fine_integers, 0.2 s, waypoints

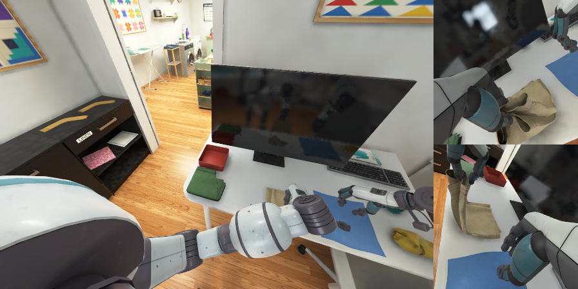R 614 -383 431, -1 0 -100, 50 87 0, 29, tips 21 33 153, 30 83 154, 6 83 154. L 504 -140 441, 6 2 -100, -98 -18 -7, 0, tips 21 -47 154, 30 -66 156, 5 -62 154. Base. Head 25 43. Camera 100 36 1080, 66 31 -68, 43 -90 0
61383,-38264,43083,-8108,-30288,-31,2939,2091,3349,15298,3007,8350,15430,558,8307,15450,50386,-13985,44116,-23713,19743,-591,0,2134,-4692,15390,2963,-6588,15560,541,-6238,15361,0,0,0,4417,7469

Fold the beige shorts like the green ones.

61377,-38237,43028,-8103,-30280,-33,2978,2106,3318,15303,3004,8358,15428,561,8370,15447,52717,-13468,44134,-24396,20158,459,0,2563,-8429,13700,2823,-4016,14345,655,-5325,14851,-8,12,0,4417,7469
